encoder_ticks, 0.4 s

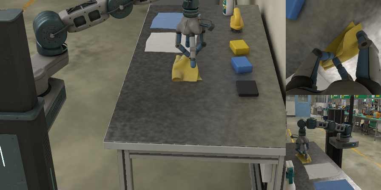R joints 18 47 68 23 43 89 153, 383 -550 58, -1 0 -100, -14 99 1, 0, tips 0 -10 154, 98 0 156, 0 8 153, -98 0 156. Torso joints 512. Camera -1334 -612 837, 86 13 -49, 12 -99 -4
2258,2587,2825,2305,2534,3065,3792,0,0,-10,154,98,0,156,0,8,153,-98,0,156,512

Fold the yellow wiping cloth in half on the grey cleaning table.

2271,2576,2838,2281,2518,3072,3783,0,0,-7,152,98,0,155,0,4,150,-98,0,155,512
